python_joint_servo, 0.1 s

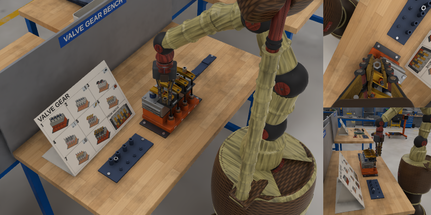R joints -12 -8 31 108 1 48 -122, 456 91 232, 0 1 -100, 73 68 1, 16. Torso joints 190. Base. Camera -424 941 1451, 50 -47 -72, -70 -71 -2
arm.servo_j([-0.202, -0.144, 0.542, 1.893, 0.012, 0.843, -2.127])
arm.gripper.move(0.016)
torso.move(0.190)
base.move(0.000, 0.000, 0.000)

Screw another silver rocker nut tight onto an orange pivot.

arm.servo_j([-0.098, -0.115, 0.518, 1.846, -0.004, 0.890, -2.614])
arm.gripper.move(0.009)
